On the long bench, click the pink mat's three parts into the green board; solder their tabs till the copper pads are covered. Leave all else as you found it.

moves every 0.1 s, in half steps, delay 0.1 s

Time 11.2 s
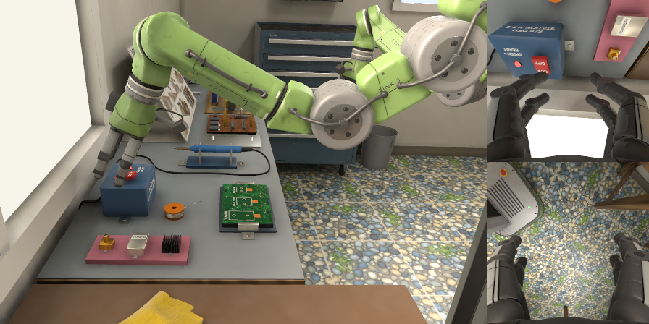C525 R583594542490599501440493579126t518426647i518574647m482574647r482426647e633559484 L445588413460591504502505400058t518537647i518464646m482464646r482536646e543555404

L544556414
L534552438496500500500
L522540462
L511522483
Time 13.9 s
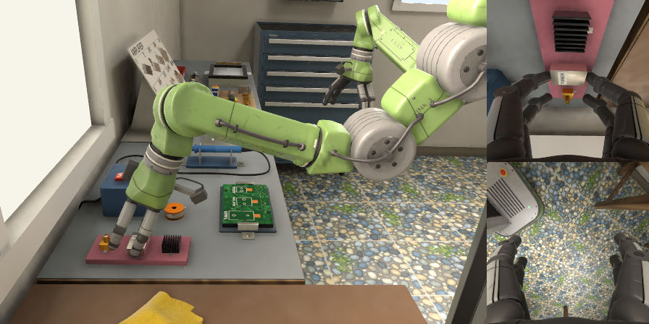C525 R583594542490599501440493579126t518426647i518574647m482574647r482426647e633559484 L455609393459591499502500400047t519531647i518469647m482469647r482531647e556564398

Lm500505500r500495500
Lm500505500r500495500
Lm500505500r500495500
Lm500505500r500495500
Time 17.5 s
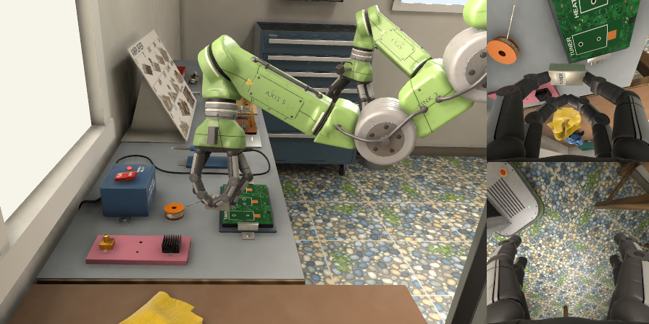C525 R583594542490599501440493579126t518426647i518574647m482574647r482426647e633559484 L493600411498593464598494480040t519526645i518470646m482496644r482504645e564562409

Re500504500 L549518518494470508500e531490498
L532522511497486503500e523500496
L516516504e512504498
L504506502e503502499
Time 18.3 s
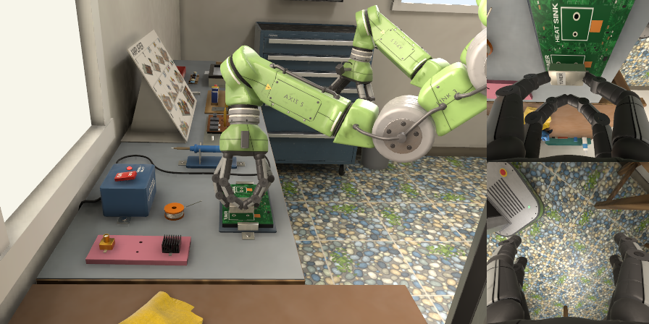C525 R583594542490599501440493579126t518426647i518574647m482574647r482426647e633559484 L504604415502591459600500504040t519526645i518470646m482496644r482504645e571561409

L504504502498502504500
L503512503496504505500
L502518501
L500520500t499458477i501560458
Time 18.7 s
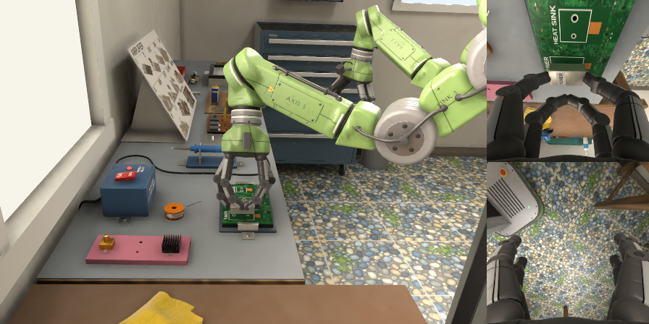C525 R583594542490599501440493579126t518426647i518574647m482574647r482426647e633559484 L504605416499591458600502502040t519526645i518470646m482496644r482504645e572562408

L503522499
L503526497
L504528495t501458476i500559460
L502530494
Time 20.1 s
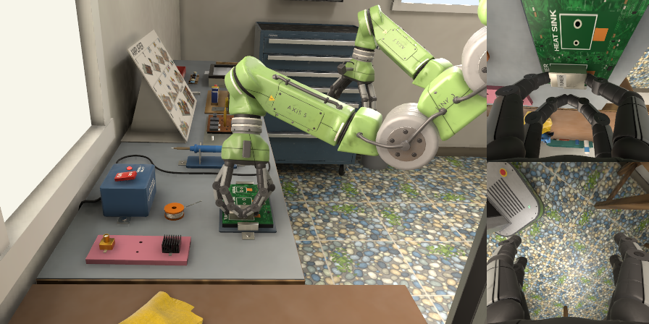C525 R584594542489599501440492579126t518426647i518574647m482574647r482426647e633559484 L504609416498591459600503502040t518527644i518471645m482496644r482504645e572565408

L500500500t500501500i500501500m500500501r500500501
Lt500501500i500499500m500499500r500501500
R503498499 Lt500500499m500499499r500501499
L503496499499500502500t500500499i500498500m500499499r500501499
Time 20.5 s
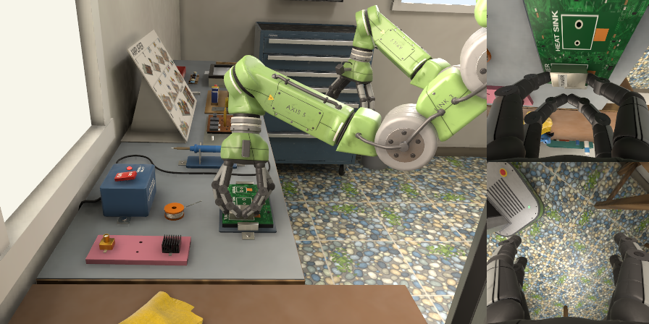C525 R583594542490599501440493580126t518426647i518574647m482574647r482426647e633559484 L503608416498591459600503502045t518531644i518470646m482493646r482507646e573565408

L503486499t500505500i500495500m500494500r500506500
L501474498t501514502i500488500m500481501r500519501
L494468493501502498500i500490500m500476501r500524501
L486466488502508496500t500506502i500495501m500478501r500522501
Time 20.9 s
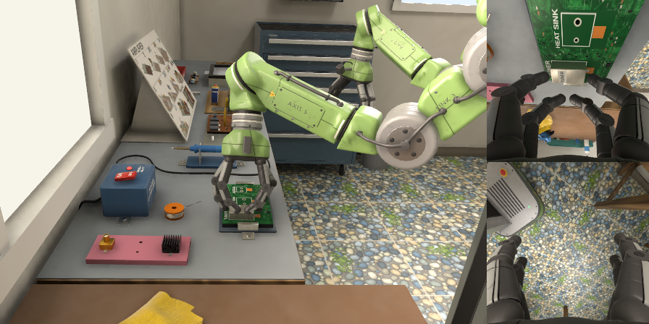C525 R583594542490599501440493580126t518426647i518574647m482574647r482426647e633559484 L504606416497591459600504502057t518537645i518464646m482486646r482514646e573564408

L473474480503522493500t500499501i500501500
L463482474506536490500t500496500i500503500m500493500r500507500
L456490471510548487500t500496500i500504500
L456496469510556487500t500496500
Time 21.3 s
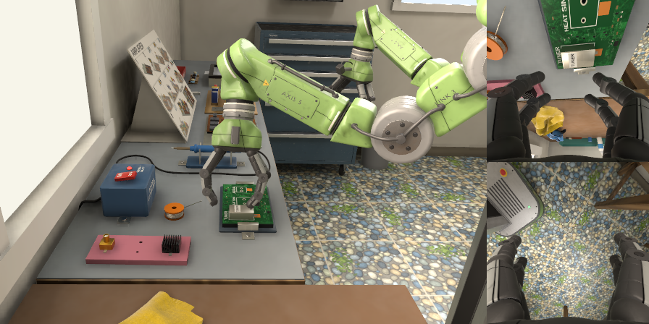C525 R583594542490599501440493579126t518426647i518574647m482574647r482426647e633559484 L498600412496593462599499487066t518542646i518460646m482465647r482535647e570561408

L462500471511562489500t500496500
L466500473512566492500
L468498474510566496500i500501500
L469498474508566501500
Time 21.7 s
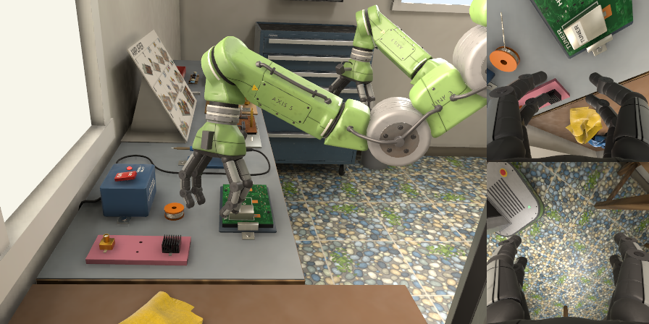C525 R583594542490599501440493579126t518426647i518574647m482574647r482426647e633559484 L489600407490596473583493445059t518537646i518463646m482464646r482536647e567561405

L469496474507568505500
L469494474505566509500
L466490473503564514500
L463490470501562518500
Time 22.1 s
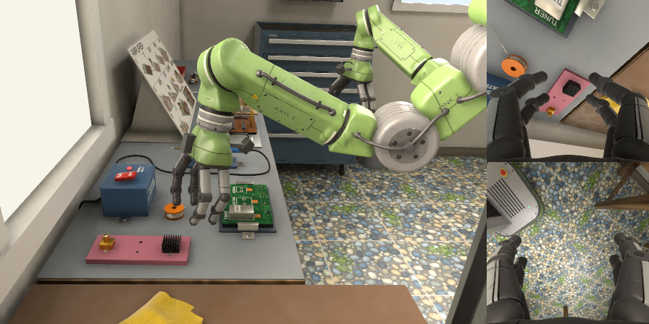C525 R583594542490599501440493579126t518426647i518574647m482574647r482426647e633559484 L481600402478597486547498412058t518537646i518463646m482464646r482536647e568563402

L462492467498556521500
L461496469496546520500
L469510476497528514500
L478520485497512507500
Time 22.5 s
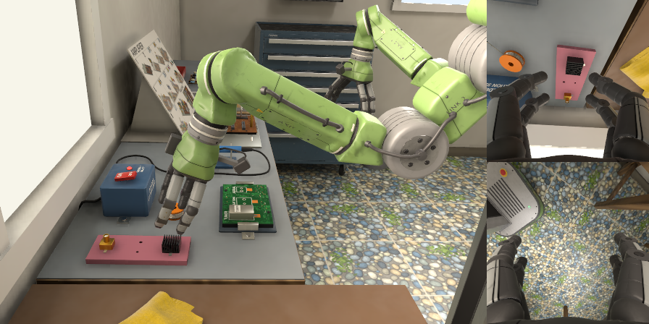C525 R583594542490599501440493579126t518426647i518574647m482574647r482426647e633559484 L472598395462592498508501400058t518537646i518463646m482464646r482536647e569564399

L490514492498504504500
hold
L503498499
hold
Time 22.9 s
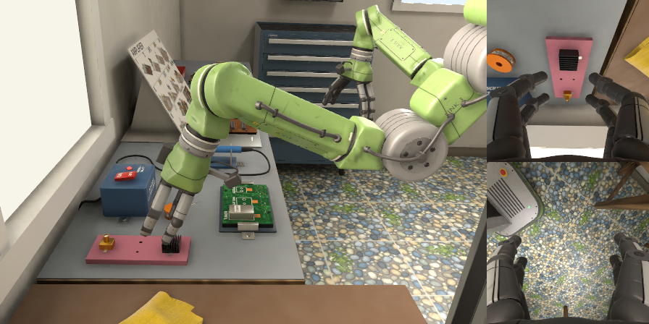C525 R583594542490599501440493579126t518426647i518574647m482574647r482426647e633559484 L469601393459591499502500400058t518537646i518463646m482464646r482536647e569564398

Lt500498500i500503500m500503500r500497500
Lt500495500i500505500m500505500r500495500
Lr500495500
Lt500496500i500505500m500505500r500495500
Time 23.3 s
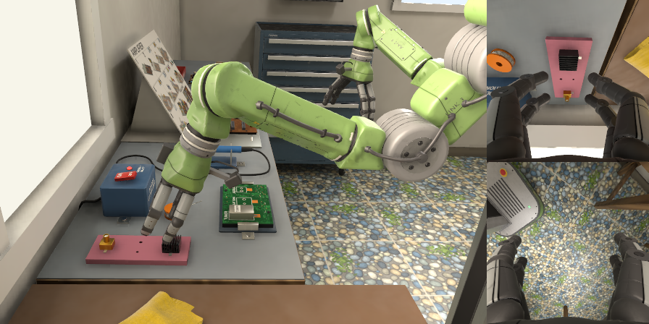C525 R583594542490599501440493579126t518426647i518574647m482574647r482426647e633559484 L469601393459591499502500400053t518535646i518465646m482466647r482534647e569564398

Lt500496500i500505500m500505500r500495500
Lt500496500i500506499m500506499r500494499
Lt500482495i500526492m500526492r500474492
Lt500498499i500504499m500504499r500496499
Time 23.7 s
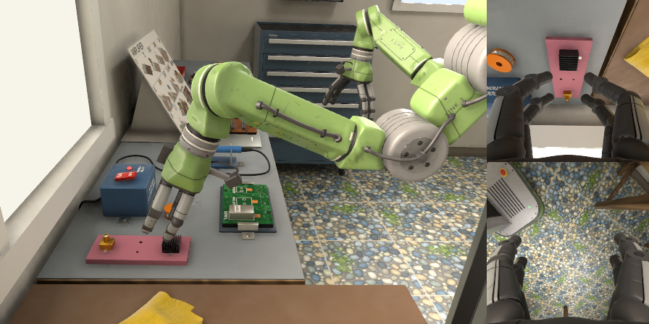C525 R583594542490599501440493579126t518426647i518574647m482574647r482426647e633559484 L469601393459591499502500400042t518529646i518471646m482472646r482528646e569564398

L502502501t500503501i500494502m500494502r500506502
L503514499t500508503
L504528500
L504534500
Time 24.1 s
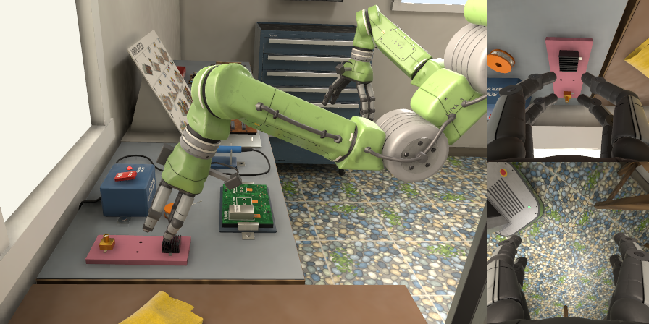C525 R583594542490599501440493579126t518426647i518574647m482574647r482426647e633559484 L469602393459591499502500400036t518527646i518474646m482475646r482525646e569565398

L504530502
L502516501
L502504501
hold
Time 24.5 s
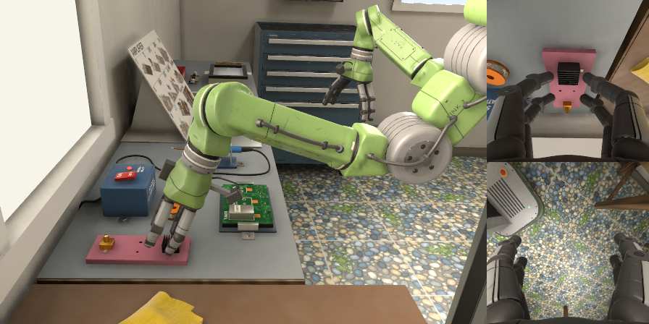C525 R583594542490599501440493579126t518426647i518574647m482574647r482426647e633559484 L469608393459591499502500400040t518528647i518472647m482473647r482527647e571566398

hold
L503500499t500497500i500503500m500503500r500497500
Lt500495500i500505500m500505500r500495500
Lt500495500m500505500r500495500
L500500500t500495500i500505500m500505500r500495500
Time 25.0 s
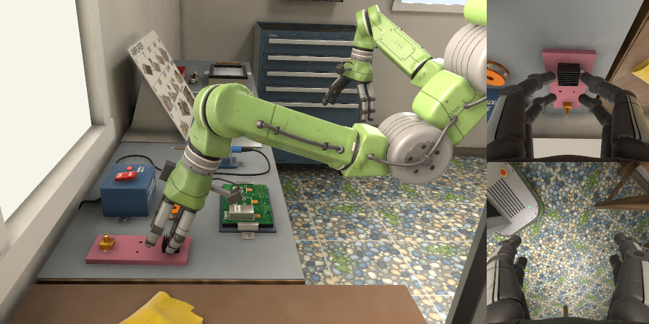C525 R583594542490599501440493579126t518426647i518574647m482574647r482426647e633559484 L470609393459591499502500400033t518524647i518475647m482476647r482524647e571566398

Lt500495500i500505500m500505500r500495500
Lt500495500i500505500m500505500r500495500
Lt500500499i500500499m500505500r500495500
Lm500505500r500495500
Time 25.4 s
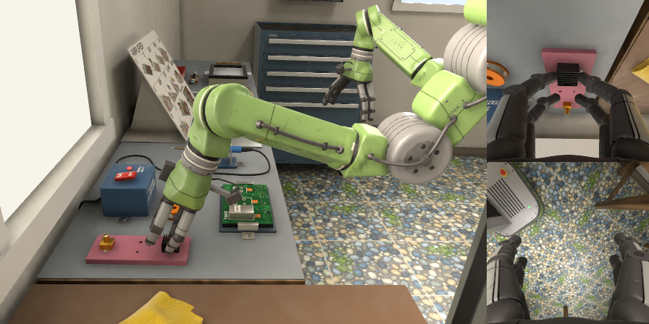C525 R583594542490599501440493579126t518426647i518574647m482574647r482426647e633559484 L469609393459591499502500400027t518521647i518478647m482482647r482518647e571566398

Lm500505500r500494500
Lm500505500r500494500
Lt500501501i500499501m500505500r500494500
Lm500505500r500494500
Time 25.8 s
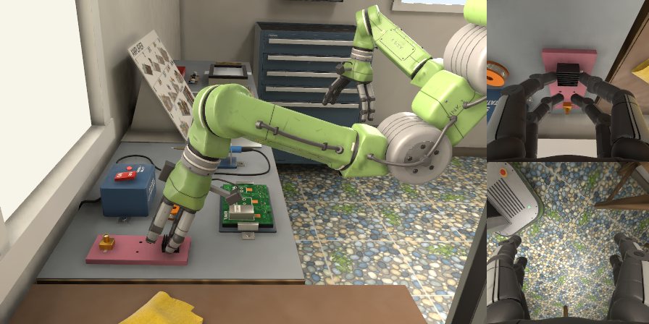C525 R583594542490599501440493579126t518426647i518574647m482574647r482426647e633559484 L469609393459591499502500400029t518522646i518477646m482488647r482512647e571566398

Lm500505500r500494500
L503498499m500505500r500495500
Lt500491497i500512496m500511495r500489495
Lt500473488i500537482m500533478r500467477
